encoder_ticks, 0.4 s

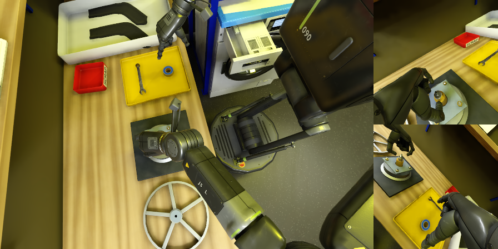R joints 73 75 -86 133 49 -58 53, 384 -249 188, 0 0 -100, 97 26 0, 72, tips 15 -12 123, 15 105 124, 6 43 75, -10 40 66, -22 39 60. L joints 83 34 -107 99 45 -41 84, 514 46 128, -3 -29 -96, -98 18 -2, 32, tips 16 -14 109, 15 -79 110, 6 -43 74, -10 -40 66, -22 -39 59. Torso joints 369. Base. Camera 412 222 710, -2 -31 -95, -97 23 -6
2882,2901,1067,3558,2607,1383,2654,72,15,-12,123,15,105,124,6,43,75,-10,40,66,-22,39,60,2996,2438,835,3172,2555,1583,2999,32,16,-14,109,15,-79,110,6,-43,74,-10,-40,66,-22,-39,59,369,0,0,2048

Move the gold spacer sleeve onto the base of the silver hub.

2881,2901,1066,3558,2606,1383,2655,72,15,-12,123,16,106,124,6,44,75,-10,40,66,-22,39,60,2939,2423,827,3131,2490,1615,3024,14,16,-24,107,17,-70,106,6,-43,72,-10,-40,64,-21,-39,58,369,0,0,2048
